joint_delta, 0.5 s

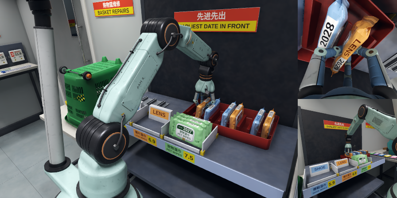R joints 4 31 80 4 58 -98, 552 -26 70, 0 5 -100, -3 100 5, 10, tips 0 -16 144, 9 7 141, -9 7 142. Torso joints 173. Base. Camera -287 -429 556, 66 62 -43, 65 -75 -8

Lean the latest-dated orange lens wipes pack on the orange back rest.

R501465471498563504510t500499502i506502504m493502504 B500500500
